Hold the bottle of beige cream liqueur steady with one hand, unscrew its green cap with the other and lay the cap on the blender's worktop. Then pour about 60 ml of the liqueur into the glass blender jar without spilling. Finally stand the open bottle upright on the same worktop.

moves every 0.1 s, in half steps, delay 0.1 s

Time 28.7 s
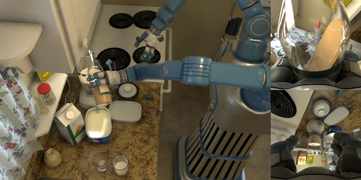C553 R507731492447582477539500408079t500448616i515550617m485550617e588632523 L452712422405501470489592538038t500535615i515475617m485475617e551665396

L477496501488496496500
L484496501491498497500
L490498500495498496500
hold
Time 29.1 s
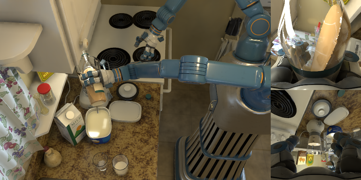C553 R507731492447582477539500408079t500448616i515550617m485550617e588632523 L447712422406500467490595530038t500535615i515475617m485475617e550669402

hold
hold
hold
L503494501
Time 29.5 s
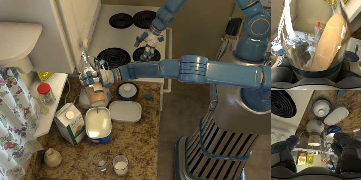C553 R507731492447582477539500408079t500448616i515550617m485550617e588632523 L447712422406500467490595530038t500535615i515475617m485475617e550669402

L504494499
L504494499
hold
hold
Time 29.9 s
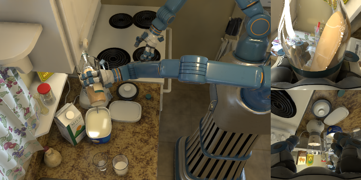C553 R507731492447582477539500408079t500448616i515550617m485550617e588632523 L447712422406500467490595530038t500535615i515475617m485475617e550669402

L503496501497500499500
L503496501496500498500
L501500502493500497500
L501500502491500497500
